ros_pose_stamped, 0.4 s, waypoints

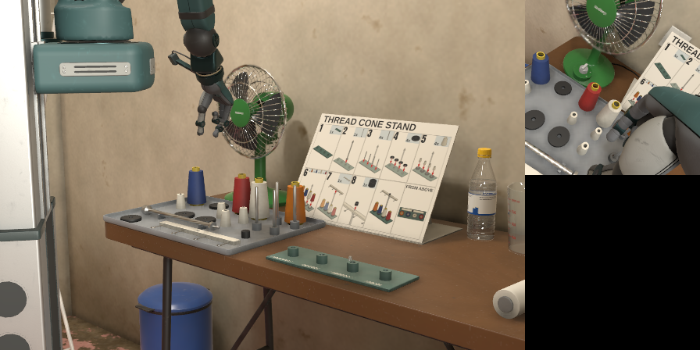R 295 438 995, -28 6 -96, 79 59 -19, 20, tips 15 22 125, 15 71 125, 6 43 74. Base. Camera 114 -1384 1233, 17 97 -19, 99 -17 0
pose: {position: {x: 0.2949, y: 0.4385, z: 0.9950}, orientation: {x: -0.452, y: -0.880, z: 0.037, w: 0.141}}
gripper: {position: 0.0203}
thumb: {thumb_x: 0.0152, thumb_y: 0.0220, thumb_z: 0.1246}
index: {index_x: 0.0150, index_y: 0.0712, index_z: 0.1253}
middle: {middle_x: 0.0060, middle_y: 0.0434, middle_z: 0.0743}
base: {forward: 0.0000, left: 0.0000, turn_left: 0.000}

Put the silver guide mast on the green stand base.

pose: {position: {x: 0.2950, y: 0.4386, z: 0.8930}, orientation: {x: -0.452, y: -0.880, z: 0.037, w: 0.140}}
gripper: {position: 0.0205}
thumb: {thumb_x: 0.0151, thumb_y: 0.0222, thumb_z: 0.1245}
index: {index_x: 0.0147, index_y: 0.0714, index_z: 0.1253}
middle: {middle_x: 0.0059, middle_y: 0.0441, middle_z: 0.0744}
base: {forward: 0.0000, left: 0.0000, turn_left: -0.001}
